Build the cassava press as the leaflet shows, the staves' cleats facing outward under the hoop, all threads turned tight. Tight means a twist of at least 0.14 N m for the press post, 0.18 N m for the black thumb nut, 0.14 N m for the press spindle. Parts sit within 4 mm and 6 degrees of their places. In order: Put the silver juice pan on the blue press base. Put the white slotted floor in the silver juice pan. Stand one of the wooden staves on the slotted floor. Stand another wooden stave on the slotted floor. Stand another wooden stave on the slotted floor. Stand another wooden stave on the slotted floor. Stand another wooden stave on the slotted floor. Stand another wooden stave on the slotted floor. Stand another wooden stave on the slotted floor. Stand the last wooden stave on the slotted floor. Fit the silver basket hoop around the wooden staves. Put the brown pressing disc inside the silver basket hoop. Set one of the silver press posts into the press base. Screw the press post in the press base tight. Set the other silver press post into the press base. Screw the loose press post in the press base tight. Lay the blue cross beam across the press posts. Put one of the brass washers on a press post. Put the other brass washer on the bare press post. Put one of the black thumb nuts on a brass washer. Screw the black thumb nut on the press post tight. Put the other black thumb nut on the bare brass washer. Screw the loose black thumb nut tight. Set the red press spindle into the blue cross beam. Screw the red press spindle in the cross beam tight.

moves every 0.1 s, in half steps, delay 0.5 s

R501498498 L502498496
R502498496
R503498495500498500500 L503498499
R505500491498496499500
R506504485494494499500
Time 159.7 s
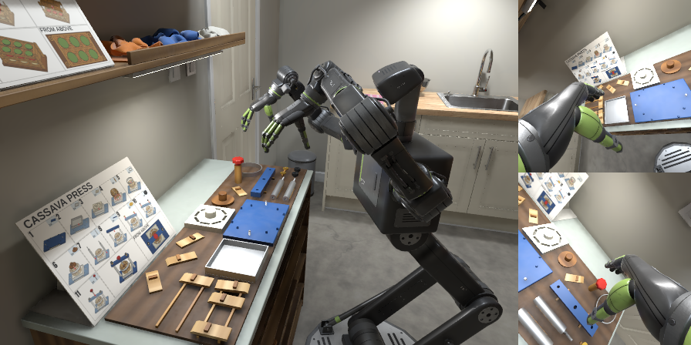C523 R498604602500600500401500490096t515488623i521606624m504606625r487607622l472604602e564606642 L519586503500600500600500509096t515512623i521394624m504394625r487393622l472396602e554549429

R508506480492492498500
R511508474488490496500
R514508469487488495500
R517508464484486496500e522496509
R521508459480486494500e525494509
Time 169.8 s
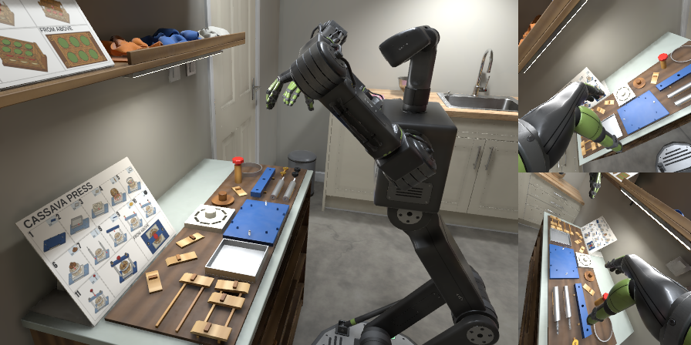C523 R538582609480597483426474438096t515488623i521606624m504606625r487607622l472604602e618592638 L522562524500600500597500474096t515512623i521394624m504394625r487393622l472396602e530525442

Lm501500500r500528499l501515506
Li502500500m502500500r501560478l505546502
Lr502559452l507563478
Lr504535447l506547454
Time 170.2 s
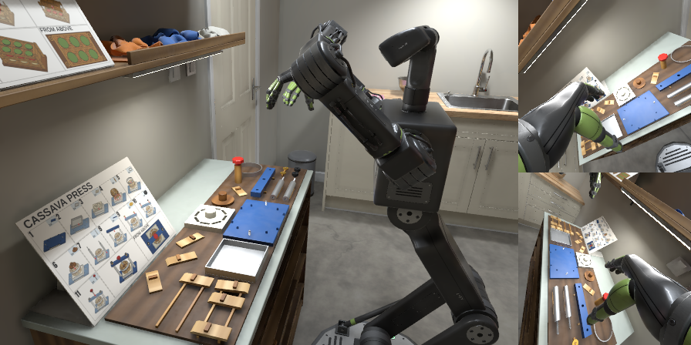C523 R538582609480597483426474438096t515488623i521606624m504606625r487607622l472604602e618592638 L523562524500600500597500474096t515512623i521394624m504394625r487393622l472396602e530525442

Lr502508466l504519457
Ll500501478
Ll501500496
L497506494t500491501i501512501m500509500l500500498
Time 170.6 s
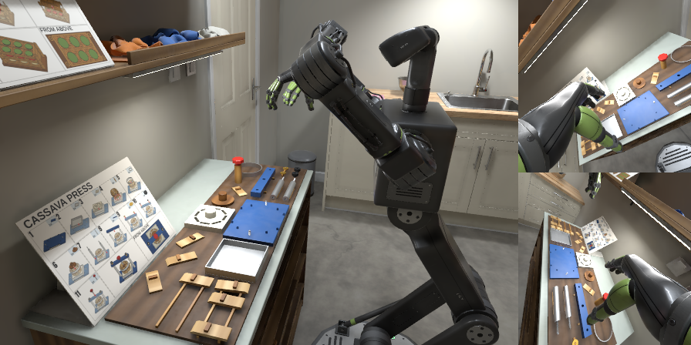C523 R538582609480597483426474438096t515488623i521606624m504606625r487607622l472604602e618592638 L523562524500600500597500474096t515512623i523395624m505394625r486441612l474428608e530525442

L485524485500500496500t500488501i501515501m500512500
L470546475497500492500t500487501i500513500m500512500l500499498
L455564465497500489500t500488500i500511500m500512500
L449576460498500487500t500487500i500512500m500512500
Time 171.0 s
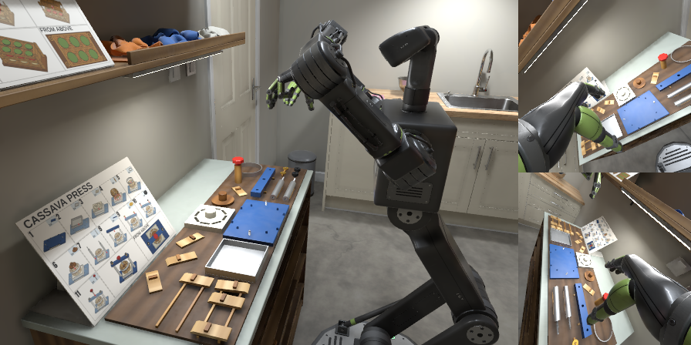C523 R538582609480597483426474438096t515488623i521606624m504606625r487607622l472604602e618592638 L523562524500600500597500474096t515512623i523394624m506394625r490460567l479461562e530525442

L447580459498500487500t500488500i500512500m500512500
L449580460496500486500t500488500i500512500m500512500e478552464
L448580461496500486500t500489500i500512500m500512500e482550466
L448580461498500487500t500490500i500512500m500512500e484552467
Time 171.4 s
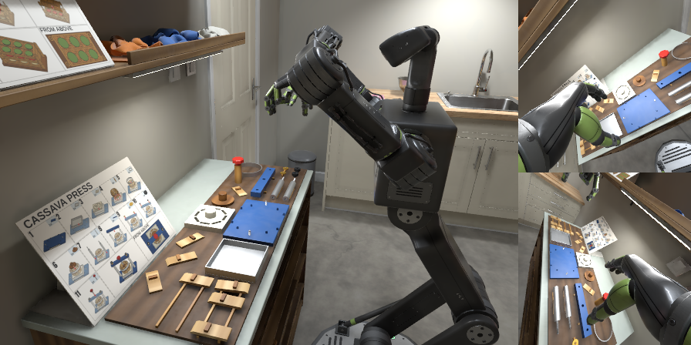C523 R538582609480597483426474438096t515488623i521606624m504606625r487607622l472604602e618592638 L519567522503600499597497474079t515501624i524409625m506405625r490460566l478461560e527528440

L449578460498500487500t500491500i500511500m500512500
L447578459496500486500t500490500i500505500m500507500
L447580459496500486500t500491500i500503500m500505500
L448580461498500487500t500496500m500504500
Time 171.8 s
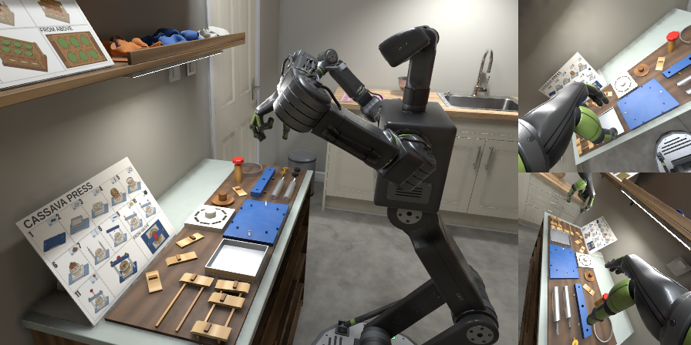C523 R538582609480597483426474438096t515488623i521606624m504606625r487607622l472604602e618592638 L507586512515599496595485474046t515485624i524425625m506422625r490460566l479461560e520543429

L449578460497500489500i500502500m500501500
L449578460497500489500t500494498i499504499m500504499r500500498l500500499e494540490
L449580460498500487500t500499500i500501500m501501500r500500499e494538495
L448580461498500487500i500499500
